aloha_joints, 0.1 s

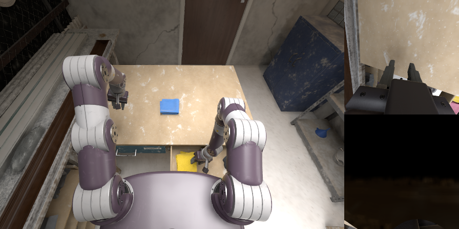R joints 7 69 34 95 130 23 -140, 301 -150 713, -1 31 -95, 0 -95 -31, 43. L joints 7 58 -20 103 155 -36 -167, 530 301 990, 6 26 -96, 1 -96 -26, 35. Torso joints 783. Base. Head 0 55. Camera 16 0 1648, 57 0 -82, 0 -100 0
[0.117, 1.009, -0.345, 1.796, 2.699, -0.634, -2.907, 0.37, 0.123, 1.197, 0.602, 1.661, 2.268, 0.408, -2.447, 0.46, 0.783, 0.000, 0.000, 0.000, -0.001, 0.961]

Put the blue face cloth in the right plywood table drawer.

[0.117, 1.009, -0.345, 1.796, 2.699, -0.634, -2.907, 0.37, 0.145, 1.148, 0.609, 1.701, 2.253, 0.401, -2.453, 0.46, 0.783, 0.000, 0.000, 0.000, -0.003, 0.961]
